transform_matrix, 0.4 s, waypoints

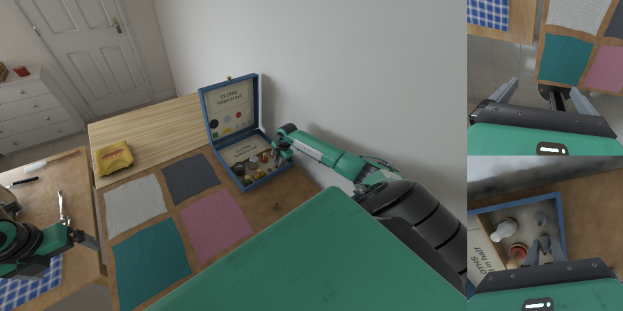R 515 -560 832, 0 1 -100, -100 0 0, 23. L 418 254 1076, 0 0 -100, 1 -100 0, 110. Base. Head -31 49. Camera 121 -42 1577, 56 -34 -75, -52 -85 0
right matrix: -0.002 -1.000 0.002 0.515 -1.000 0.002 0.006 -0.560 -0.006 -0.002 -1.000 0.832; gripper: 0.023
left matrix: 1.000 0.005 0.005 0.418 0.005 -1.000 -0.002 0.254 0.005 0.002 -1.000 1.076; gripper: 0.110
base: 0.000 0.000 0.000
head: -0.548 0.848

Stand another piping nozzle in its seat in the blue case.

right matrix: -0.003 -1.000 0.003 0.516 -1.000 0.003 0.006 -0.559 -0.006 -0.003 -1.000 0.823; gripper: 0.020
left matrix: 1.000 0.005 0.005 0.418 0.005 -1.000 -0.003 0.254 0.005 0.003 -1.000 1.076
